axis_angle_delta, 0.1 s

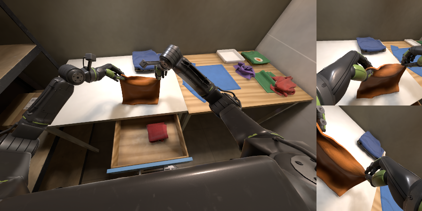R 568 -79 965, 5 0 -100, 99 10 5, 0, tips 17 46 122, 24 58 126, 4 56 125, -12 51 122, -27 53 109. L 569 118 989, 3 -71 -71, -100 1 -4, 0, tips 16 -43 123, 21 -57 125, 5 -54 124, -12 -51 122, -28 -53 110. Base. Head -8 55. Camera 95 -9 1373, 57 -8 -82, -14 -99 0

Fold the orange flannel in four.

right position: 1.6 0.0 -1.3; rotation: -0.52 0.85 0.01 0.1; thumb: 0.1 2.0 -1.1; index: -0.4 -1.7 -0.7; middle: 0.0 -0.7 -0.4; ring: 0.0 0.0 0.0; little: 0.0 0.0 0.0
left position: 1.6 0.0 -1.3; rotation: 0.05 1.00 0.00 0.6; thumb: 0.3 -2.4 -1.2; index: -0.1 1.6 -0.6; middle: 0.0 0.5 -0.2; ring: 0.0 0.0 0.0; little: 0.0 0.0 0.0
base: 0.0 0.0 0.0
